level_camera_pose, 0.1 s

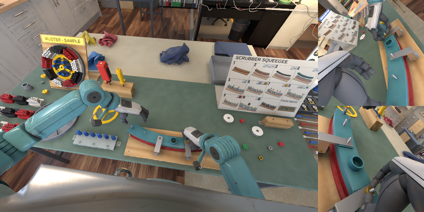R 132 592 213, -2 100 2, -45 -3 89, 5, tips 17 32 106, 18 60 108, 6 44 64. L -105 509 280, 0 100 0, -98 0 -21, 62, tips 15 -8 125, 23 -85 126, 7 -85 126. Base. Camera 652, 0 82 58, 100 0 0
R533648303498600502455497589005t500500500i500500500m500500500 L474627320500600500402500479062t500500500i500500500m500500500 B500500500

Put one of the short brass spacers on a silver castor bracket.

R533648303498600502455497589010t500496500i500503500
